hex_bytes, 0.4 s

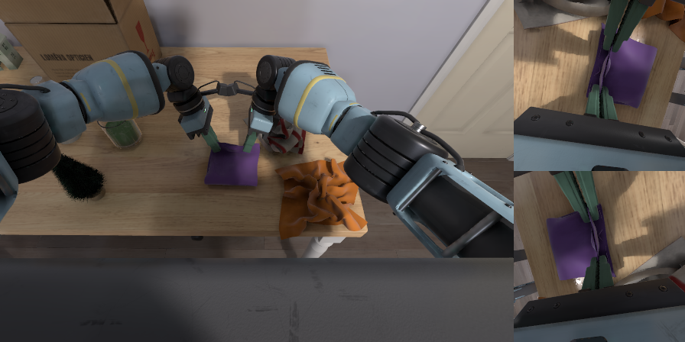R -25 539 410, -33 91 -25, 0 26 97, 3. L -110 540 412, 34 91 -23, 0 -25 -97, 4. Base. Head 0 58. Camera 1337, 0 85 53, 100 0 0

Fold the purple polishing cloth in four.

8088557F86D9807797C8380C7A87ED92380486DC8F800800800800800
